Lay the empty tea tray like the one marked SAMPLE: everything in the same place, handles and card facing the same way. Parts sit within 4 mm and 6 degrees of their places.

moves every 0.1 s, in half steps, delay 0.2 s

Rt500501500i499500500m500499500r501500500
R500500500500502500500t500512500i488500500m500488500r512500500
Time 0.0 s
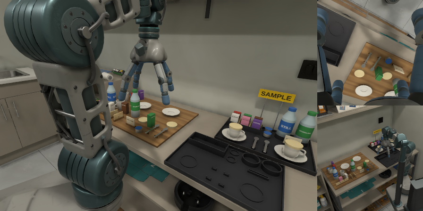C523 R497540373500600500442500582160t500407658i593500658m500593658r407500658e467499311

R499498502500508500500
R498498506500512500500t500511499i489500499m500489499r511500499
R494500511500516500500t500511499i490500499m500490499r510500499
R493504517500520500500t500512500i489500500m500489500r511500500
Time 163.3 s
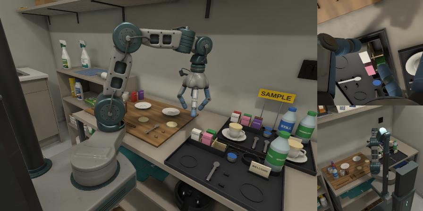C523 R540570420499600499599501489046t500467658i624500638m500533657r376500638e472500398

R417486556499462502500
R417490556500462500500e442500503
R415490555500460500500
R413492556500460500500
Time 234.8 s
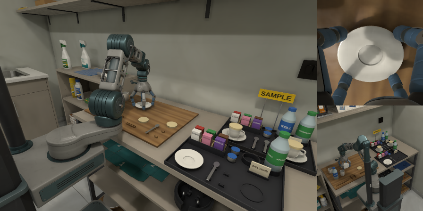C523 R480603500500600500598500517104t500440657i561500658m500563657r438500658e462509436

R541468435
R548468421
R555472413
R559474407
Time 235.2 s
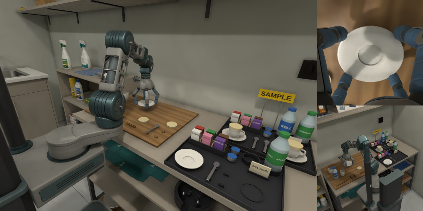C523 R488596488500600501598499517104t500440657i561500658m500563657r438500658e464505424

R559476406
R559478406497502501500e516490430
R559480406
R561482406
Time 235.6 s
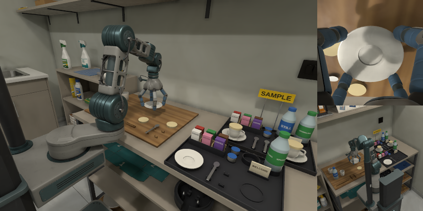C523 R500591468500600501599500517104t500440657i561500658m500563657r438500658e467502409

R559484406
R559486406
R562486404
R561486406
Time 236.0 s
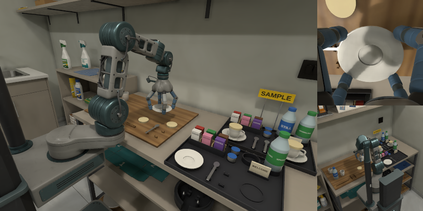C523 R513588448500600500599500517104t500440657i561500658m500563657r438500658e468500396

R559488406
R559488406
R560490404
R562492404
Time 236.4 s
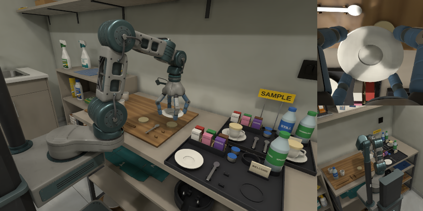C523 R526585428500600500599500517104t500440657i561500658m500563657r438500658e470500387

R562494404501502498500
R559494406e526508464
R559496406498502499500e530510465
R560498404
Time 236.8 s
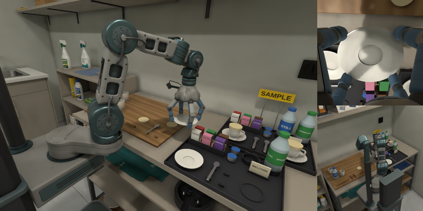C523 R539584407500600501599500516104t500440657i561500658m500563657r438500658e475501379

R562500404
R561500406
R559504406
R559506406
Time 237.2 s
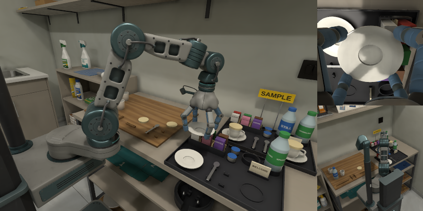C523 R552584387499600500599500516104t500440657i561500658m500563657r438500658e483504373

R560508404
R562512404
R561518406501502498500
R559524407
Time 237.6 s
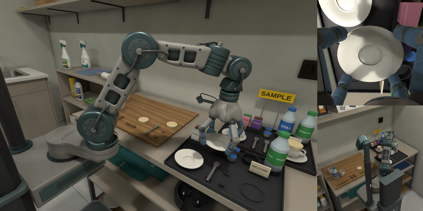C523 R565585366499600500599501516104t500440657i561500658m500563657r438500658e494510366

R556532411
R553540418
R544550434
R532554451
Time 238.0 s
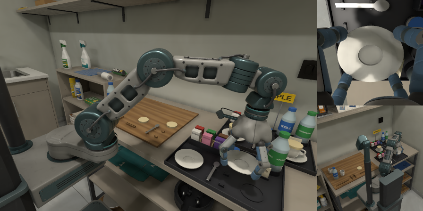C523 R577592347499600501599501515104t500440657i561500658m500563657r438500658e506522357

R519548474
R509536490
R504520499498502499500m499481499
Rm499481499
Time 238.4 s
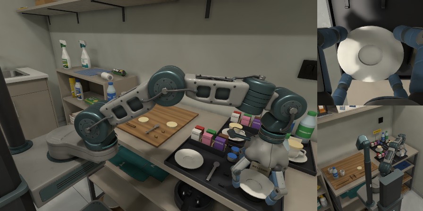C523 R582602340500600501599500515104t500440657i561500658m500563657r438500658e511530354

Rm499481499
Rm499481499
R498500499m499481499
R498508499m499481499
